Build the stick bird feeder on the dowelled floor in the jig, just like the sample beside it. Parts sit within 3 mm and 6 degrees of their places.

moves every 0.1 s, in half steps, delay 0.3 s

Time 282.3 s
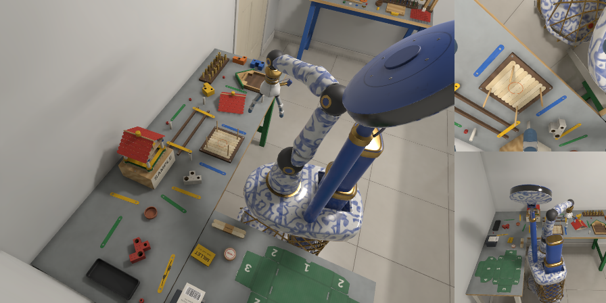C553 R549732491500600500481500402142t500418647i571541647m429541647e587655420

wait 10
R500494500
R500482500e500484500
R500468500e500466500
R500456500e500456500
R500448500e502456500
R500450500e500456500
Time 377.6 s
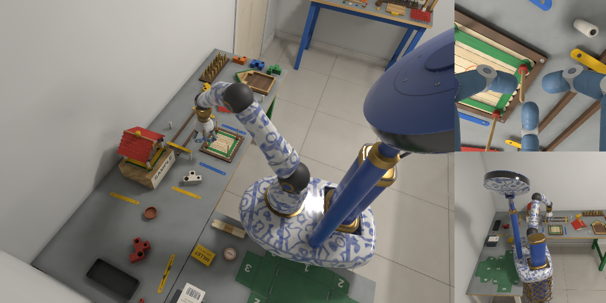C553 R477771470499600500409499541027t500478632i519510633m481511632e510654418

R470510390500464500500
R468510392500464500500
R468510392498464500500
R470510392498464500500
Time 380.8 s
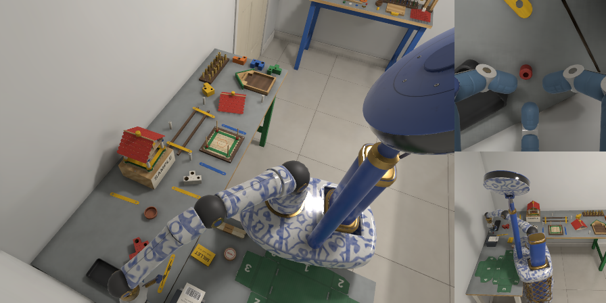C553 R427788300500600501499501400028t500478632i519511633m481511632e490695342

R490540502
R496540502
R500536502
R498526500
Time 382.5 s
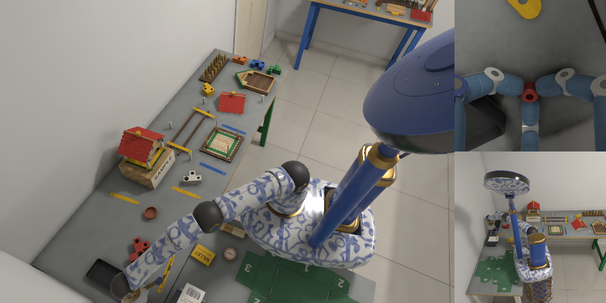C553 R425799301500600500499500400014t500485633i512507633m487508633e488705342

Rt500502497i495497495m505498496
R500496500i496498497
R500488500m504498497
R502476506500502500500t500502499
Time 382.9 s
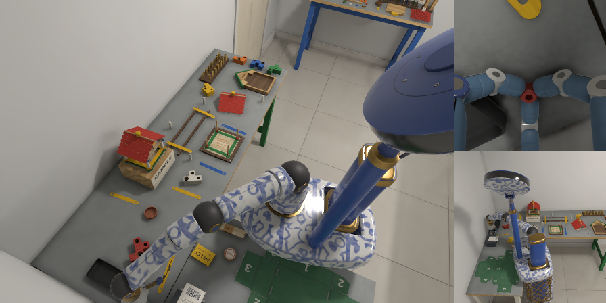C553 R425799301500600500499500400011t500486632i510506633m488507632e488705342

R506460514500504500500
R517458536500506500500
R533468570500510500500
R543478593500512500500
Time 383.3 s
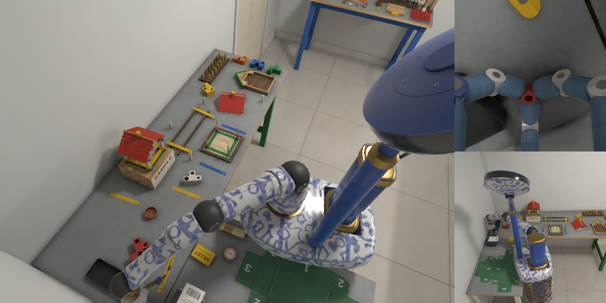C553 R425795301500600500498500400010t500486632i510506632m488507632e488699343

R547484601502512498500e519408544
R547486599502514498500
R547488597502514498500
R547488601500514498500
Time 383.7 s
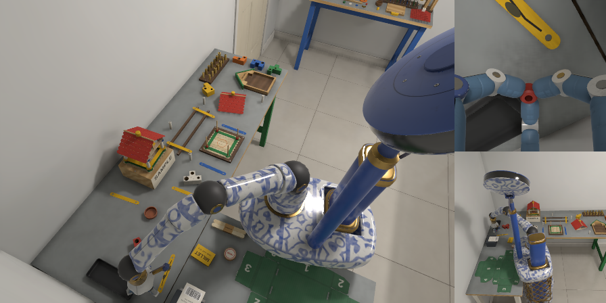C553 R432789317499600499491499400010t500486632i510506632m488507632e491677352

R547488601500512498500
R547486601502512498500
R547486601502514498500
R545486599502514498500
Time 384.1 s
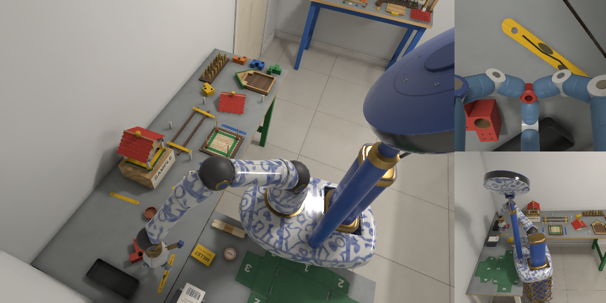C553 R441787335499600499482499402010t500486632i510506632m488507632e494666360

R545488599502514498500
R545488599500512500500
R547488601500512500500
R547486601502514498500
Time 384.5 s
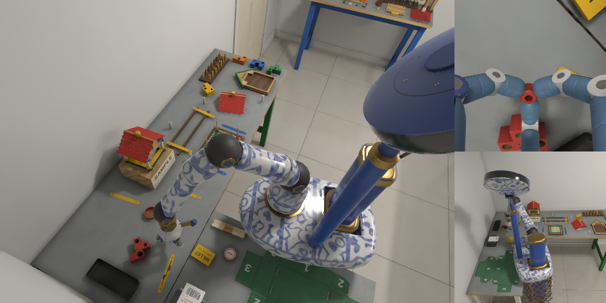C553 R452784356500600499473499404010t500486632i510506632m488507632e499656371

R545486599502514498500
R545488599500514498500
R545488601500512500500
R545486601502512500500
